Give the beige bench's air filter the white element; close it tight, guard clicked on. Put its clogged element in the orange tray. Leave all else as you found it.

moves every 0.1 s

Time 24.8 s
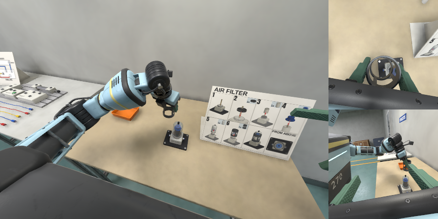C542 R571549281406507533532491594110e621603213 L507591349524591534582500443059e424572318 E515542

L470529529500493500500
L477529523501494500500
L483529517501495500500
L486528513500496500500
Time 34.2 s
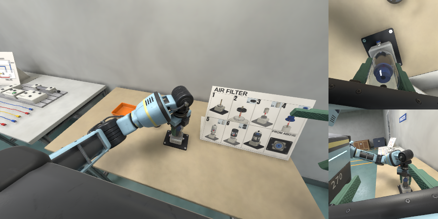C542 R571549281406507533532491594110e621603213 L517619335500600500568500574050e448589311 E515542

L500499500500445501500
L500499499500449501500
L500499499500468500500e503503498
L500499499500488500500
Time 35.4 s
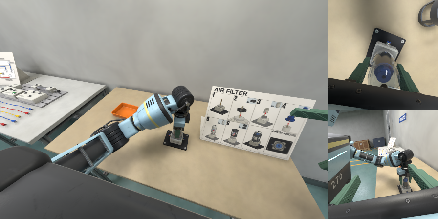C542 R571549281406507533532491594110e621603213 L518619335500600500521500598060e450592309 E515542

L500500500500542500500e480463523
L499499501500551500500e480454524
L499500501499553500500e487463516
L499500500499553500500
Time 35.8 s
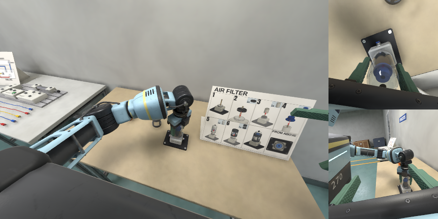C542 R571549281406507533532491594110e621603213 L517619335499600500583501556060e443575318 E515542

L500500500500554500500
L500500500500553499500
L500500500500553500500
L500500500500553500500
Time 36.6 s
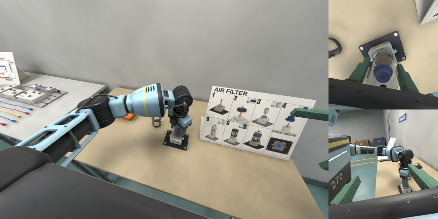C542 R571549281406507533532491594110e621603213 L517619335500600500553500415060e442568320 E515542

L500500501500553500500
L500500500500553501500
L500500500500553500500
L500500500500553500500
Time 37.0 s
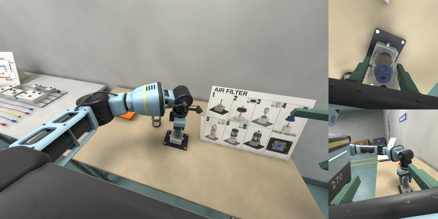C542 R571549281406507533532491594110e621603213 L517619335500600500476500403060e442565321 E515542

L500500500500553500500
L500500500500553500500
L500500500500553500500
L500500500500553501500
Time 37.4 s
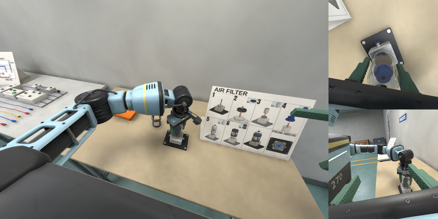C542 R571549281406507533532491594110e621603213 L517619335500600500413500450060e441563321 E515542

L500500500500553501500
L500501500500554500500
L500500501500553500500
L500500501500553500500
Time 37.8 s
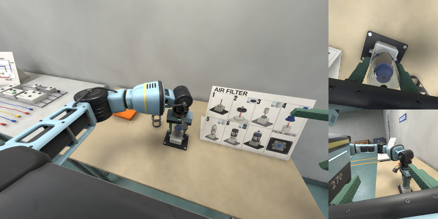C542 R571549281406507533532491594110e621603213 L517620335500600500402500518060e442561321 E515542

L500500500500553500500
L500500500500553501500
L500500500500549501500
L500500500500531500500
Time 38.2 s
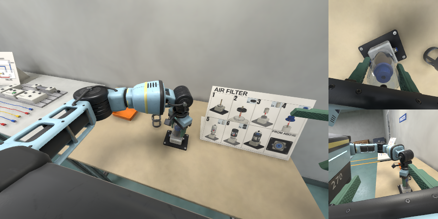C542 R571549281406507533532491594110e621603213 L517620335500600500448500585060e442560322 E515542

L500500500500511500500
hold
hold
L500500500500500500460
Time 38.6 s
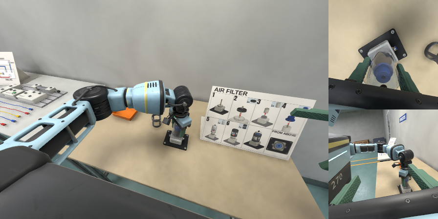C542 R571549281406507533532491594110e621603213 L517620335500600500451500587059e442559322 E515542

L500500500500500500460
L500500500500500500460
L500500500500500500490
L500500500500496500490
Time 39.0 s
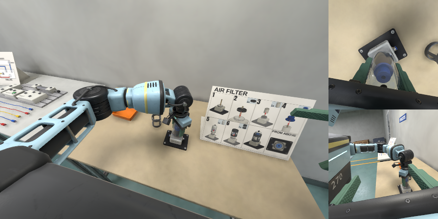C542 R571549281406507533532491594110e621603213 L517620335500600499451500587051e442559322 E515542

L500500500500477500490
L500500500500458500500
L500500500500449500500
L500500500500447500500
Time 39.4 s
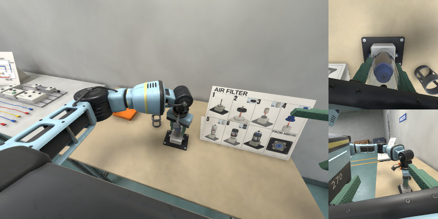C542 R571549281406507533532491594110e621603213 L517620335500600499409500542051e442560321 E515542

L500500500500447499500
L500500500500446499500
L500499500500446500500
L501499500500447499500
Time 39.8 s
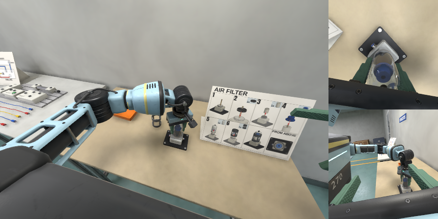C542 R571549281406507533532491594110e621603213 L517619335500600499407499463051e442562321 E515542

L501499500501447499500
L501499500501447500500
L501499500501447499500
L501499500501447499500
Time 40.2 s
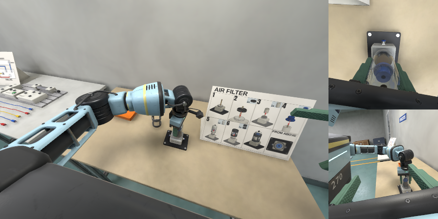C542 R571549281406507533532491594110e621603213 L517619335500600499462499408051e442564321 E515542

L501499500501447500500
L501499500501447500500
L501499501501446500500
L501499501501446500500
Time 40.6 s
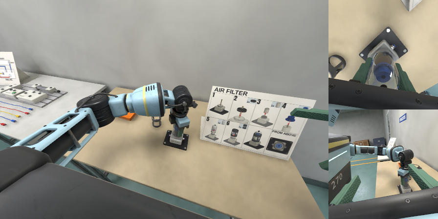C542 R571549281406507533532491594110e621603213 L517619335500600499540499408051e442567320 E515542

L501499501501447500500
L501499501501447500500
L501499501501447500500
L501499501501447500500
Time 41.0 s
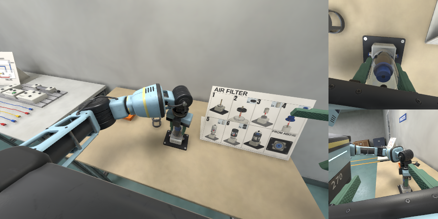C542 R571549281406507533532491594110e621603213 L517619335500600499594499465051e442570320 E515542

L501499501501447500500
L501499501501446500500
L500499501500446500500
L500499501500447500500
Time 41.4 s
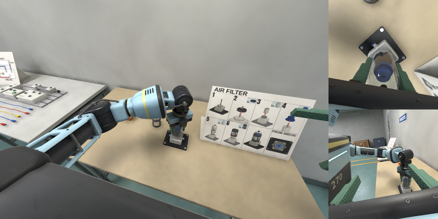C542 R571549281406507533532491594110e621603213 L517619335500600499590500544051e442573319 E515542

L500499501500447500500
L500499501500447500500
L500499501500447500500
L499499501500450500500
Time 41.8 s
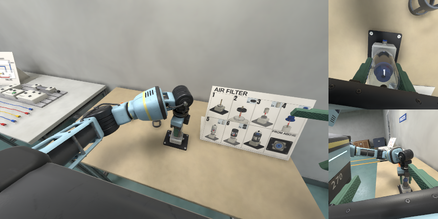C542 R571549281406507533532491594110e621603213 L517619335500600500532500595051e443577317 E515542

L499499500500469500500
L499499500500489500500
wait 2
L500500500500500500500
hold
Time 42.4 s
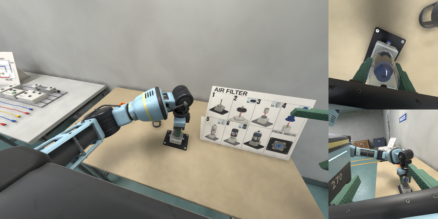C542 R571549281406507533532491594110e621603213 L517619335500600500513500599051e444578317 E515542

hold
hold
L499500500500500500514
L499500500500500500509
hold
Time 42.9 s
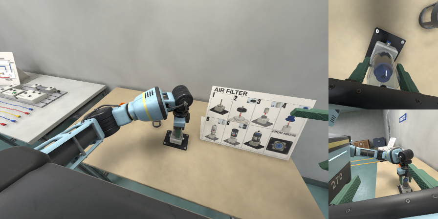C542 R571549281406507533532491594110e621603213 L517619335500600500513500599060e444578317 E515542

hold
L501500500500502500500
L500500500500519500500
L500499500500541500500
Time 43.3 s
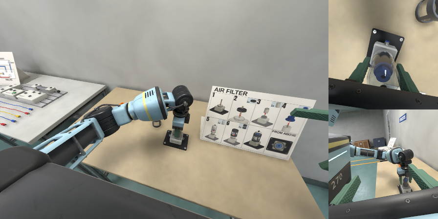C542 R571549281406507533532491594110e621603213 L517619335500600500533500595060e444578317 E515542

L499499500500552500500
L500499500500554500500
L500500500500555501500
L500500500500555500500
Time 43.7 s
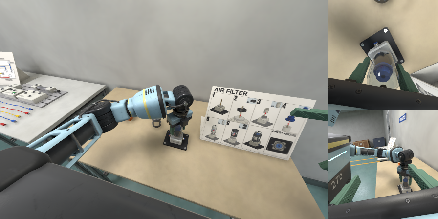C542 R571549281406507533532491594110e621603213 L517619335500600500592500540060e443573318 E515542

L500500500500554500500
L500500500500554500500
L500500500500555500500
L500500500500555500500
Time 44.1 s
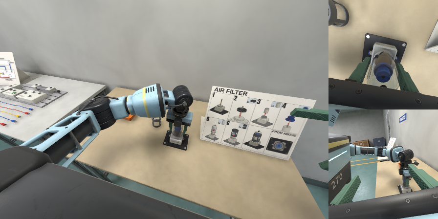C542 R571549281406507533532491594110e621603213 L517619335500600500592500460060e442570320 E515542

L500499500500554500500
L500500500500554500500
L500500500500554500500
L500500500500554500500
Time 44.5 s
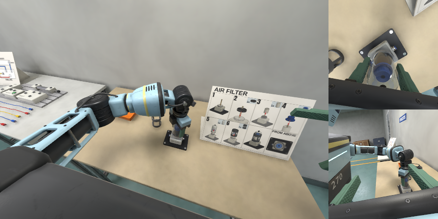C542 R571549281406507533532491594110e621603213 L517619335500600500533500406060e442567320 E515542

L500500500500555500500
L500500501500555500500
L500500501500554500500
L500500500500554500500
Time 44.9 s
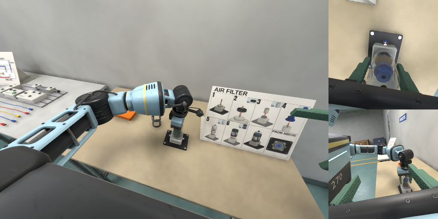C542 R571549281406507533532491594110e621603213 L517619335500600500453500412060e441564321 E515542

L500500500500554500500
L500500500500555500500
L500500500500555501500
L500500500500554501500
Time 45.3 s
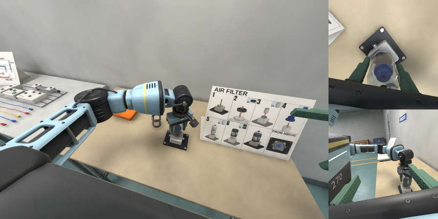C542 R571549281406507533532491594110e621603213 L517619335500600500403500475060e441562321 E515542

L500501500500554500500
L500500500500554500500
L500500500500555500500
L500500500500555500500
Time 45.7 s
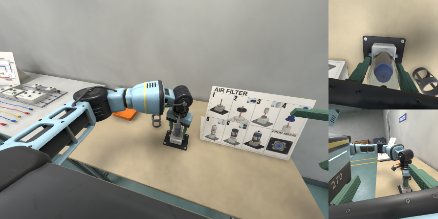C542 R571549281406507533532491594110e621603213 L517619335500600500416500554060e441560322 E515542

L500500500500554501500
L500500500500553501500
L500500500500536500500
L500500500500514500500
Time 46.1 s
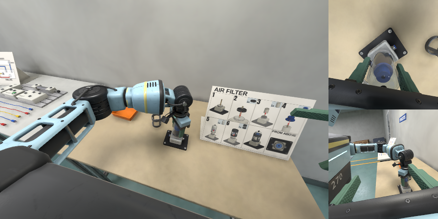C542 R571549281406507533532491594110e621603213 L517619335500600500463500593060e441559322 E515542

L500500500500503500500
hold
hold
L500500500500499500460
L500500500500500500460
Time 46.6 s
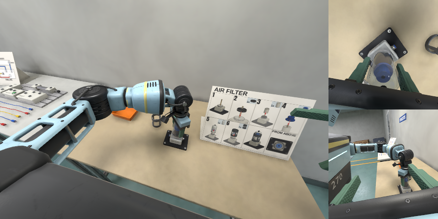C542 R571549281406507533532491594110e621603213 L517619335500600500464500593060e442559322 E515542

L500500500500500500460
L500500500500500500490
L500500500500498500490
L500500500500481500490
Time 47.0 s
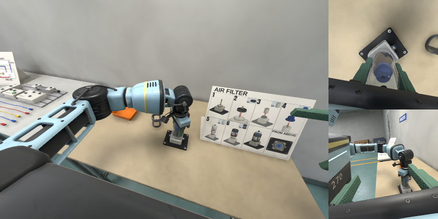C542 R571549281406507533532491594110e621603213 L517619335500600500463500593050e442559322 E515542

L500500500500460500500
L500500500500449500500
L500500500500446500500
L500500500500445500500
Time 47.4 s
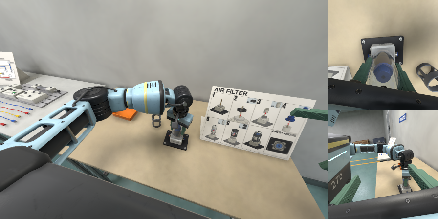C542 R571549281406507533532491594110e621603213 L517619335500600499412500548050e442560321 E515542

L500499500500445499500
L500499500500445499500
L500499500500446499500
L501499500500446499500
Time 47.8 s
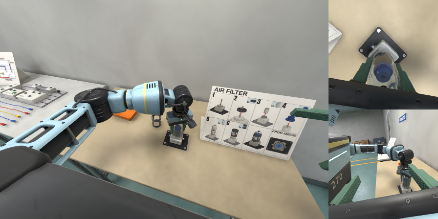C542 R571549281406507533532491594110e621603213 L517619335500600499405499468050e441562321 E515542

L501499500501445499500
L501499500501445499500
L501499500501446499500
L501499500501446500500
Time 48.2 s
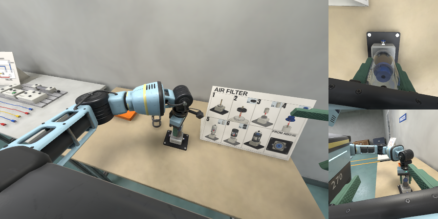C542 R571549281406507533532491594110e621603213 L517619335500600499460499409050e442564321 E515542

L501499500501445500500
L501499500501445500500
L501499500501445500500
L501499500501445500500
